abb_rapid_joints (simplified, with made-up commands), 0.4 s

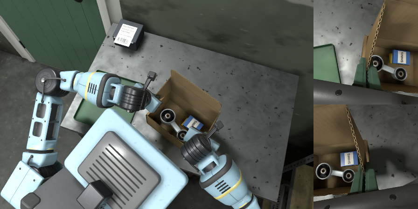R joints 140 38 -75 113 -101 99 71, 543 -150 179, 54 0 -84, 2 -100 1, 2. L joints 146 30 -84 105 -98 89 66, 564 89 180, 53 -7 -85, -16 -99 -1, 2. Torso joints 288. Base. Camera 209 -174 1161, 31 23 -92, 57 -82 -1
T_ROB_R: MoveAbsJ [140.1,37.6,-75.4,112.6,-100.9,98.6,71.4], v10, fine, tool0;
T_ROB_R: g_MoveTo 2.3;
T_ROB_L: MoveAbsJ [146.0,29.7,-84.0,104.6,-97.5,88.9,65.9], v10, fine, tool0;
T_ROB_L: g_MoveTo 2.3;
Set_torso [287.6];
Set_base [0.0,0.0,0.0];

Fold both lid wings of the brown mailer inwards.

T_ROB_R: MoveAbsJ [139.1,35.3,-80.2,123.8,-114.8,101.4,91.6], v150, fine, tool0;
T_ROB_R: g_MoveTo 4.4;
T_ROB_L: MoveAbsJ [145.6,28.9,-88.6,117.2,-112.6,89.6,88.2], v150, fine, tool0;
T_ROB_L: g_MoveTo 4.4;
Set_torso [288.4];
Set_base [0.1,0.0,0.0];
